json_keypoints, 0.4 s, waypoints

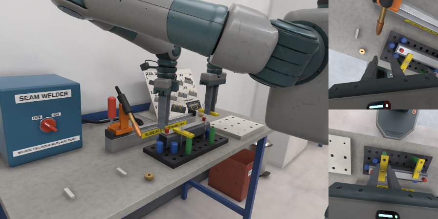R 441 -118 161, 0 0 -100, 0 100 0, 23. L 453 155 157, 0 0 -100, 49 -87 0, 38. Base. Camera -98 726 444, 67 -69 -28, -71 -71 6
{"right": {"points": [440.8, -117.7, 280.7, 441.3, -139.3, 160.7, 441.1, -96.0, 160.7]}, "left": {"points": [453.6, 154.7, 277.4, 467.6, 129.6, 157.3, 438.9, 180.4, 157.5]}, "base": [0.0, 0.0, 0.000]}

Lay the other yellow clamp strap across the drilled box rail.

{"right": {"points": [439.6, -116.4, 265.8, 439.9, -126.6, 145.8, 440.0, -106.1, 145.9]}, "left": {"points": [454.1, 154.2, 277.1, 468.1, 129.0, 157.0, 439.5, 179.9, 157.2]}}
